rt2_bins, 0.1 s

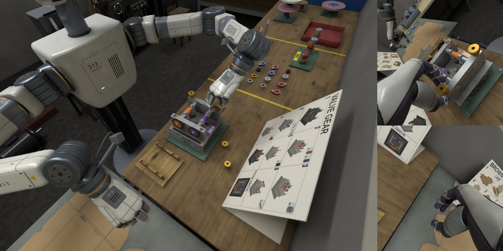R 563 -284 136, 0 0 -100, 100 5 0, 24, tips 15 27 124, 23 66 126, 7 67 125, -9 40 66, -21 39 59. L 551 143 165, 0 0 -100, 32 95 0, 27, tips 15 -26 124, 24 -68 125, 6 -68 125, -10 -42 58, -22 -41 52. Camera 766 -271 657, -40 44 -80, 80 60 -6

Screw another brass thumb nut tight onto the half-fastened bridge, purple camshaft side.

0 128 128 128 128 128 128 190 128 128 128 128 128 128 128 128 128 128 128 128 128 128 128 128 129 128 130 128 156 182 128 128 128 128 127 128 128 128 128 128 129 132 128 128 128
